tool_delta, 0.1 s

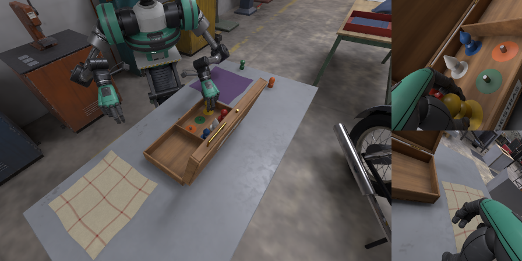R -355 534 566, 4 100 -8, 34 -9 -94, 50, tips 15 14 124, 24 80 125, 6 80 125, -10 40 66, -22 39 60. L 35 636 718, 4 100 -9, -36 9 93, 24, tips 15 -21 125, 24 -59 125, 6 -61 125, -10 -43 56, -22 -42 51. Base. Camera 681, -4 75 66, 100 5 0

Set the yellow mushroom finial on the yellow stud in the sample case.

R500500500500500500501t500500500i500500500m500500500r500500500l500500500 L498499504500500500485t502481496i498510496m500508497r500500500l501500500 B500500500
